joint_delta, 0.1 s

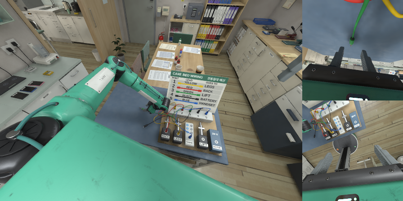R joints 146 51 -113 114 -51 98 -122, 437 -246 588, 0 0 -100, 0 -100 0, 110. L joints 80 21 -128 91 67 -94 -10, 527 260 53, 2 71 -70, -100 3 0, 44. Torso joints 831. Base. Head 24 52. Camera 125 30 744, 56 25 -79, 41 -91 0

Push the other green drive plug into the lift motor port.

R499500500500500499500500 L498502500495501503495500 B500500500 E499500
